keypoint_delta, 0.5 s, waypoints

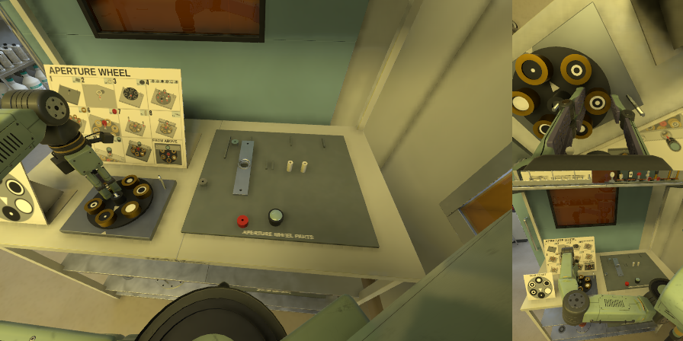R -424 461 362, -1 100 0, -81 -1 59, 41. Base. Camera 1309, 0 74 67, 100 0 0

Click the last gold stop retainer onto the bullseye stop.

R499500500510499493494500505 B500500500
